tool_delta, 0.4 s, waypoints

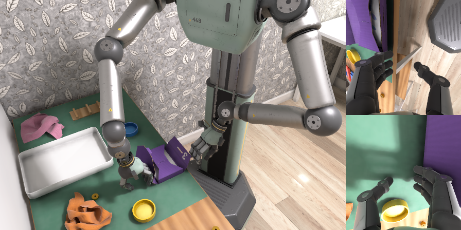R -154 917 687, 18 98 10, 85 -21 49, 46, tips 0 -33 145, 23 31 146, 0 31 147, -23 30 146. L 102 897 797, -41 88 -23, 76 47 45, 46, tips 0 33 145, 23 -31 146, 0 -31 147, -23 -31 146. Base. Camera 1705, -1 64 77, 100 2 0

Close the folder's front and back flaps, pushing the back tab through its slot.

R500512499500500500499t500500499i500500500m500500500r500500500 L501473500500501502499t500500500i500500500m500500500r500500500 B500500500
